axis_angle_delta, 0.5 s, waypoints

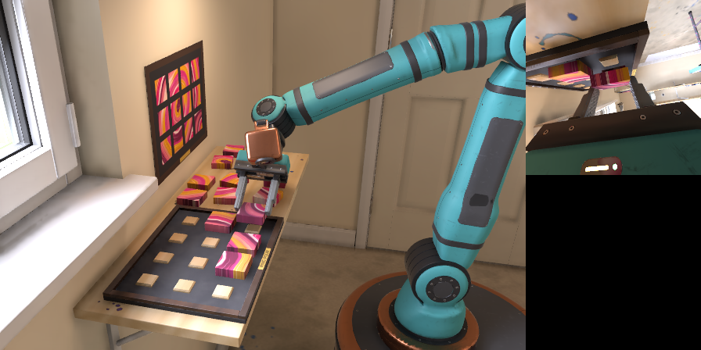R 524 137 901, 19 77 -60, -97 23 0, 54. Camera 494 991 1372, 1 -91 -42, -100 -1 0

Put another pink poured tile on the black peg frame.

position: 0.0 0.3 -0.8; rotation: 0.32 0.24 0.92 1.2; gripper: 4.4
